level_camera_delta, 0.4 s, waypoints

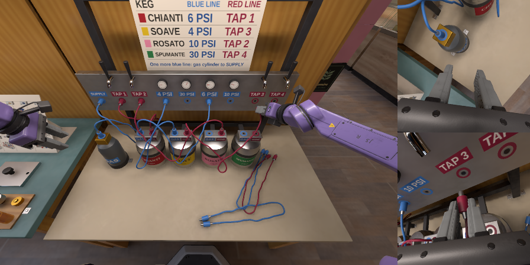R 261 410 490, -22 56 80, 93 37 0, 17. L -473 408 329, 15 94 31, 36 24 -90, 38. Base. Head 1 48. Camera 737, 0 74 67, 100 0 0

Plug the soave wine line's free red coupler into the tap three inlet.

R504509534501501501483 L500500500 B500500500
